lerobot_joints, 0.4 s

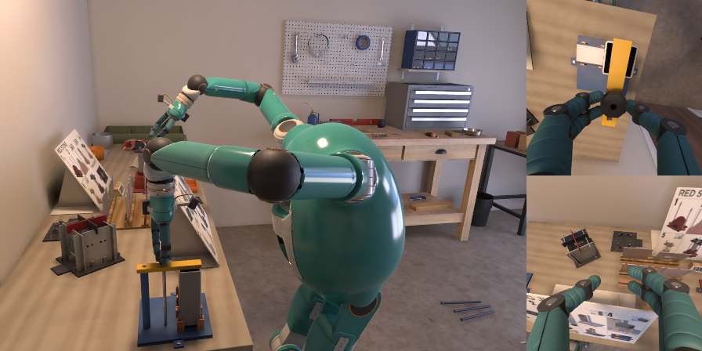R joints 76 110 -48 115 -81 60 -67, 491 -395 1149, 63 11 -77, 17 -99 0, 38, tips 0 -28 146, 12 27 147, -12 27 147. L joints 103 68 -82 103 -78 85 154, 473 209 1004, 0 0 -100, -12 99 0, 27, tips 0 22 145, 12 -22 147, -12 -22 146. Torso joints 468. Base. Camera 463 1099 1463, -23 -93 -29, -97 23 4
{"right_j1.pos": 76.0, "right_j2.pos": 110.0, "right_j3.pos": -47.6, "right_j4.pos": 114.5, "right_j5.pos": -81.2, "right_j6.pos": 59.8, "right_j7.pos": -66.7, "right_grip.pos": 30, "right_thumb_x.pos": 0.0, "right_thumb_y.pos": -27.8, "right_thumb_z.pos": 145.5, "right_index_x.pos": 11.5, "right_index_y.pos": 26.8, "right_index_z.pos": 146.6, "right_middle_x.pos": -11.5, "right_middle_y.pos": 26.9, "right_middle_z.pos": 146.6, "left_j1.pos": 103.4, "left_j2.pos": 67.8, "left_j3.pos": -81.8, "left_j4.pos": 102.9, "left_j5.pos": -77.6, "left_j6.pos": 85.2, "left_j7.pos": 153.5, "left_grip.pos": 22, "left_thumb_x.pos": 0.0, "left_thumb_y.pos": 22.4, "left_thumb_z.pos": 145.1, "left_index_x.pos": 11.5, "left_index_y.pos": -22.3, "left_index_z.pos": 146.6, "left_middle_x.pos": -11.5, "left_middle_y.pos": -21.7, "left_middle_z.pos": 146.1, "t1.pos": 468.2, "forward.pos": 0.0, "left.pos": 0.0, "turn_left.pos": 0.0}

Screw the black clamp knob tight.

{"right_j1.pos": 76.0, "right_j2.pos": 110.0, "right_j3.pos": -47.6, "right_j4.pos": 114.5, "right_j5.pos": -81.2, "right_j6.pos": 59.8, "right_j7.pos": -66.7, "right_grip.pos": 30, "right_thumb_x.pos": 0.0, "right_thumb_y.pos": -27.9, "right_thumb_z.pos": 145.5, "right_index_x.pos": 11.5, "right_index_y.pos": 26.9, "right_index_z.pos": 146.5, "right_middle_x.pos": -11.5, "right_middle_y.pos": 27.0, "right_middle_z.pos": 146.6, "left_j1.pos": 102.0, "left_j2.pos": 67.8, "left_j3.pos": -79.9, "left_j4.pos": 102.9, "left_j5.pos": -78.3, "left_j6.pos": 86.0, "left_j7.pos": 131.9, "left_grip.pos": 10, "left_thumb_x.pos": 0.0, "left_thumb_y.pos": 7.9, "left_thumb_z.pos": 140.1, "left_index_x.pos": 11.5, "left_index_y.pos": -10.3, "left_index_z.pos": 142.6, "left_middle_x.pos": -11.5, "left_middle_y.pos": -12.7, "left_middle_z.pos": 143.1, "t1.pos": 468.3, "forward.pos": -0.2, "left.pos": 0.1, "turn_left.pos": 0.0}
